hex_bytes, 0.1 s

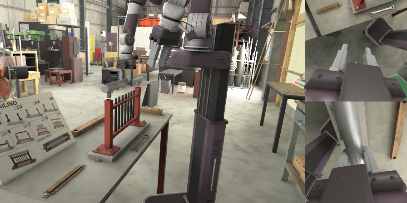R -134 198 1203, 1 100 0, -95 1 30, 37. L 18 55 787, -24 94 25, 71 -1 70, 42. Base. Camera 527, 1 24 97, 100 -5 0

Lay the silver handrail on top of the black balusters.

8017FE819800800800B698008008008008008008DD800800800
